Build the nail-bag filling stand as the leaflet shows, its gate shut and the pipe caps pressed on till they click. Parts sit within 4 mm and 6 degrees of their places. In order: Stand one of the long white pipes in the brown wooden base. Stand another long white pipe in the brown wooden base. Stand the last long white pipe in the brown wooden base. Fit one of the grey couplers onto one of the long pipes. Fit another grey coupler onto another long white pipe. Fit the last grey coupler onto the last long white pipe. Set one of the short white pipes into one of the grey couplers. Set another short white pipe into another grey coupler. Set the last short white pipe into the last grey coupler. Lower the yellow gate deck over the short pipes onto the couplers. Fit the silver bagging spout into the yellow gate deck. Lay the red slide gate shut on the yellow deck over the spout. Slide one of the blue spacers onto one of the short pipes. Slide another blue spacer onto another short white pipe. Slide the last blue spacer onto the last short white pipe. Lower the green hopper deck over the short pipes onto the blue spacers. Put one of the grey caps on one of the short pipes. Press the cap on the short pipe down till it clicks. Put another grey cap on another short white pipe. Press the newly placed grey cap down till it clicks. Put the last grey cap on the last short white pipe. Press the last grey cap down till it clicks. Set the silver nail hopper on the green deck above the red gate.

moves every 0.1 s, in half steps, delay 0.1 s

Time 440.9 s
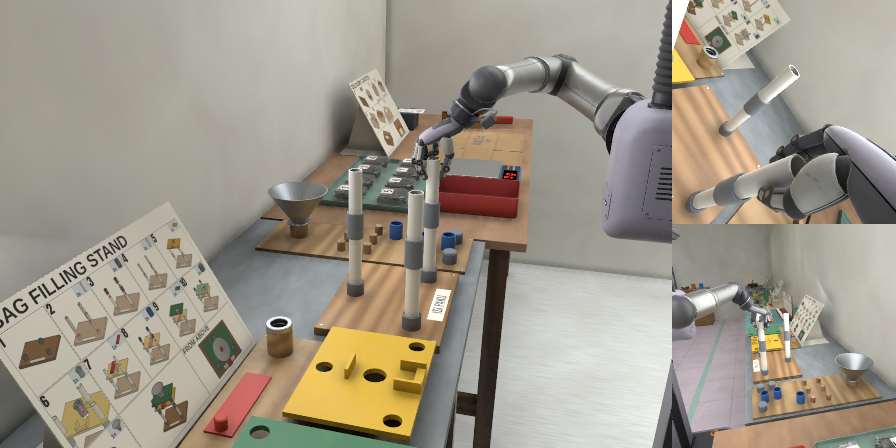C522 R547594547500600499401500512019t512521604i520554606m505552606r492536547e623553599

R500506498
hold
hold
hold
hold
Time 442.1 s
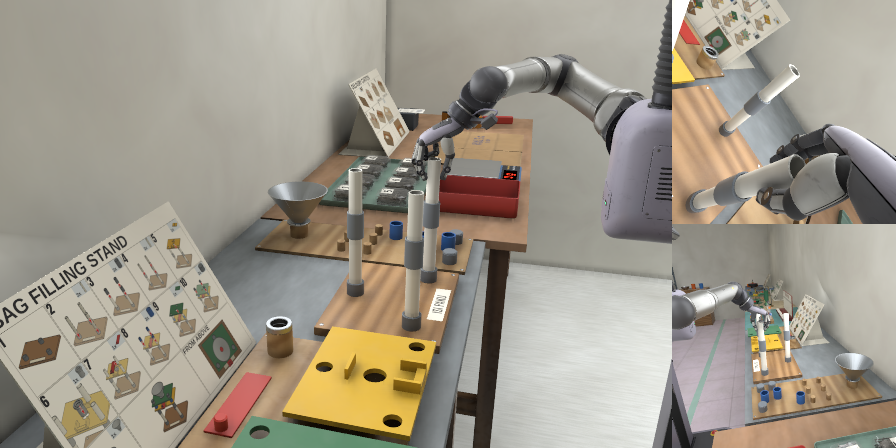C522 R547593547499600499401500512023t512519605i520555606m505554606r492536547e624553599

R509392505500512500500t500488500i500513500m500515500r500499504
R518402517502518498500t500481500i500520500m500521500
R533434537502522498500t500477498i500524499m500525499r500499504
R545468552502522498500t501482498m500521499r500499504
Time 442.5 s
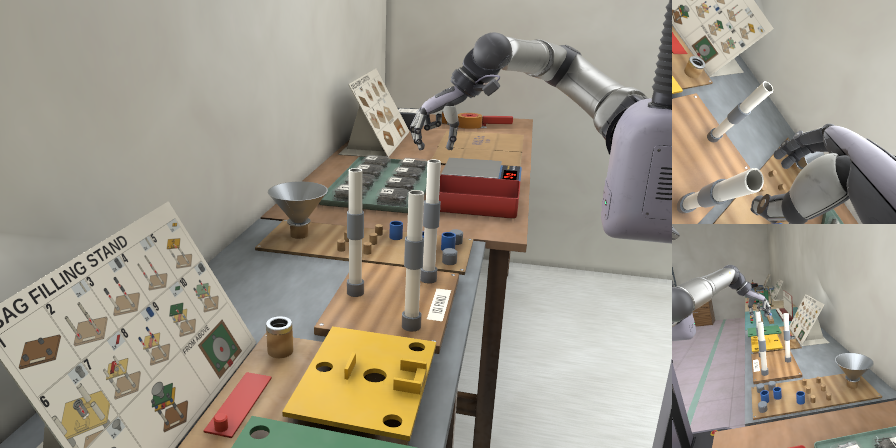C522 R548576548500600499402500518049t512508605i520569606m505569606r492535550e624547598

R546498554500518500500i500512498r500499504
R540510545500512500500r500499503
R523510524
R511506510r500500501
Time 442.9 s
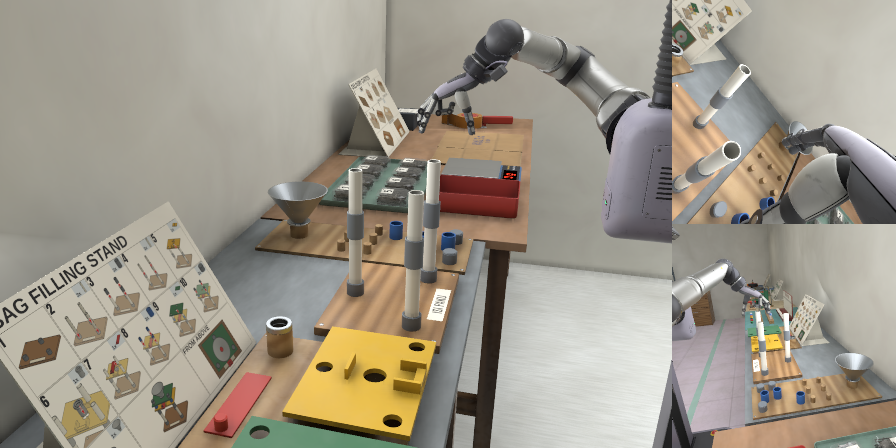C522 R555573557500600499404500528080t513490603i520589604m505589605r492534554e632549600

R502502500
hold
hold
hold
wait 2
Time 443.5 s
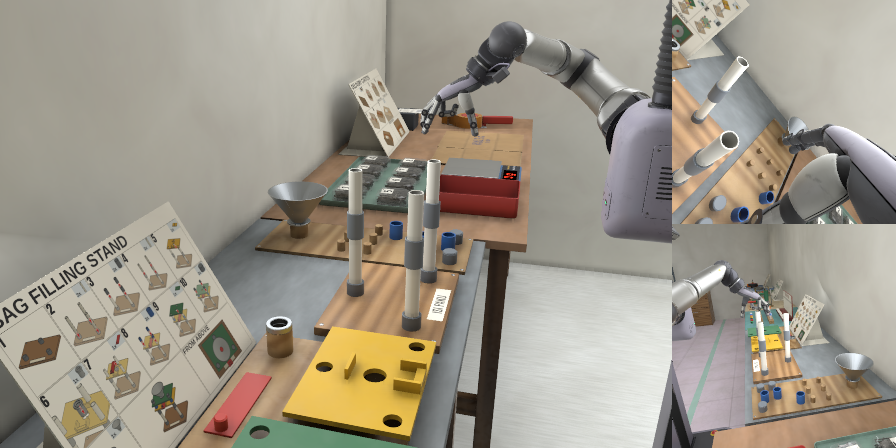C522 R556574559500600500404500529080t513490603i520590604m505590605r492534555e634551600

R498500498
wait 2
B500502500
B499509500
B499518500
B498529499
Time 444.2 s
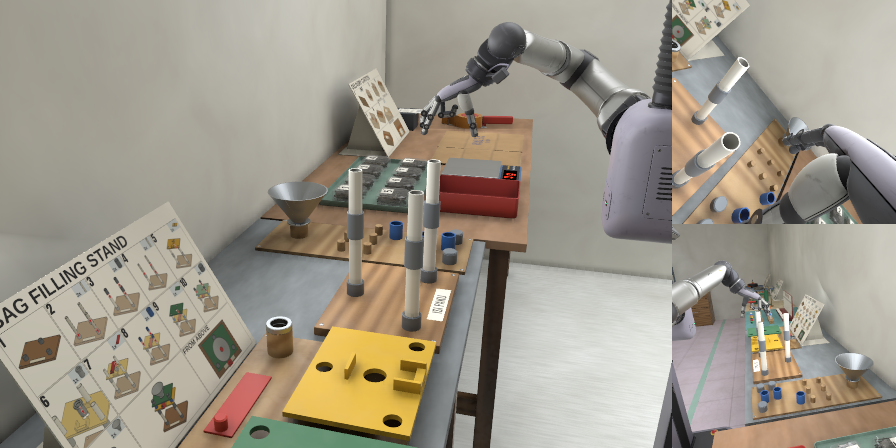C522 R556574557500600499404500529080t513490603i520590604m505590605r492534555e634551599

B498538499
B497547499
B497554499
B496560499
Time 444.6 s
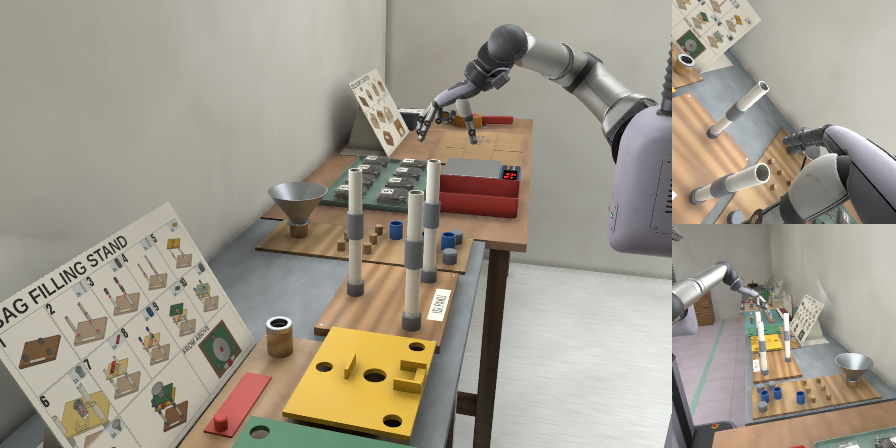C522 R552574541500600499404500530080t513490603i520590604m505590605r492534555e630550585

B496565499
B496569499
B496572498
B496573498
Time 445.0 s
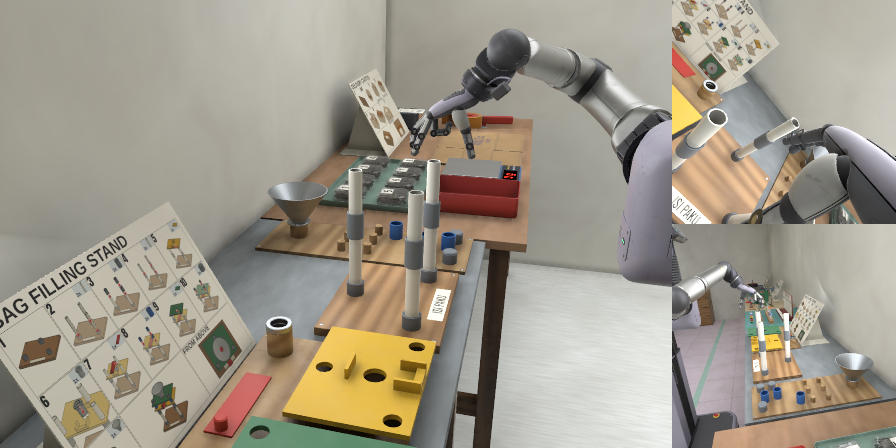C522 R546574514500600500405500530080t513490603i520590604m505590605r492534555e624550559

B496572499
B496570499
B496566499
B496562498
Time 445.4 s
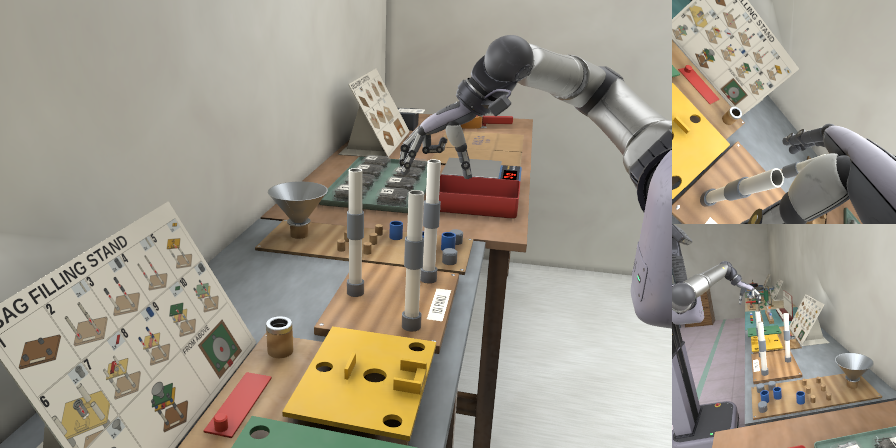C522 R538574486500600500405500530080t513490603i520590604m505590605r492534555e617551530

B496556499
B497549499
B498541499
B498533499
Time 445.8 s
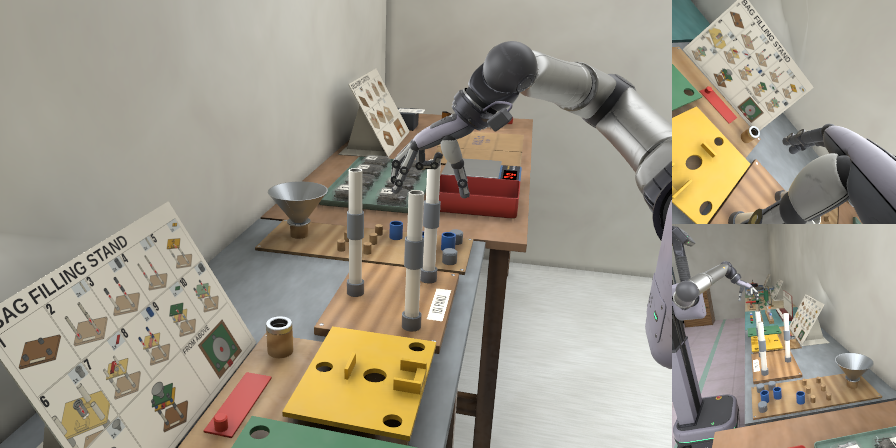C522 R533574464500600500405500531080t513490603i520590604m505590605r492534555e612551507

B498523500
B499513500
hold
hold
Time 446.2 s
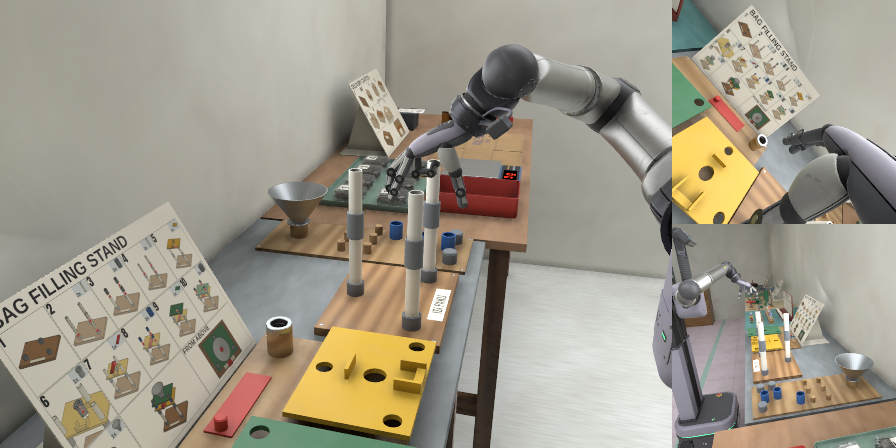C522 R531574456500600500405500531080t513490603i520590604m505590605r492534555e609551497

hold
hold
hold
R497516493
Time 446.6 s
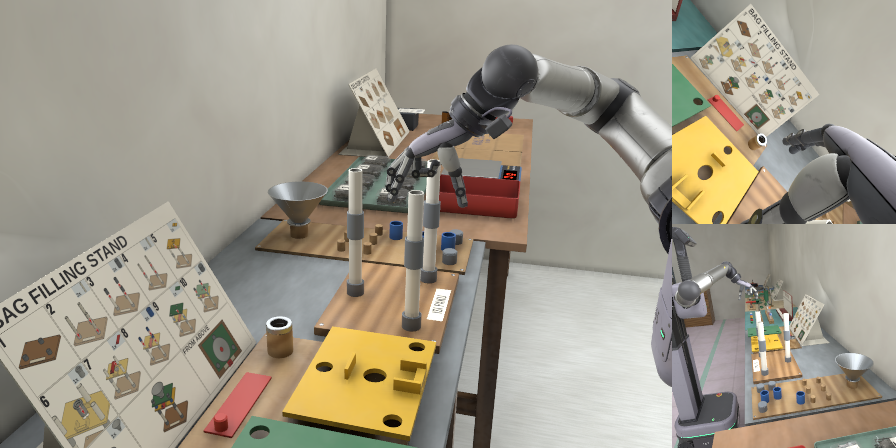C522 R531574457500600499405500531080t513490603i520590604m505590605r492534555e609551497

R494538497
R490568496
R489592494
R485610494
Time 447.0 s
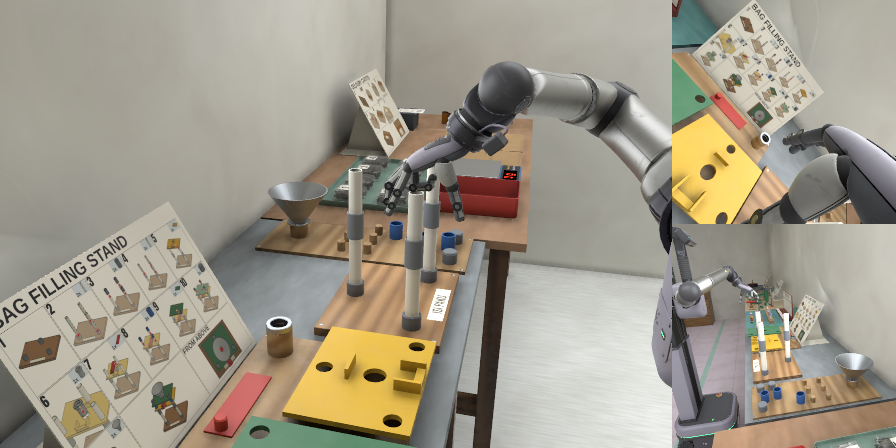C522 R530581456500600500405500531080t513490603i520590604m505590605r492534555e609552497

R483620493500498500500
R483624493
R485626492
R489626490e477538503
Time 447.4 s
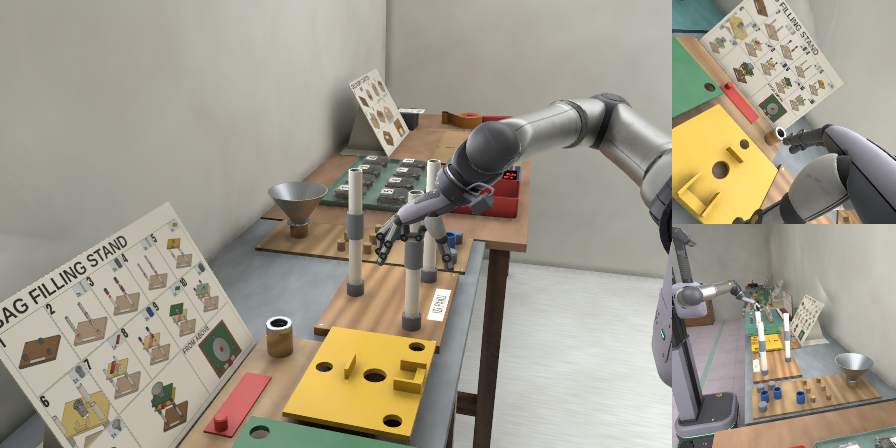C522 R527601456500600500405500530080t513490603i520590604m505590605r492534555e608557498

R491626491
R494624489502498500500
R494624489
R494620489
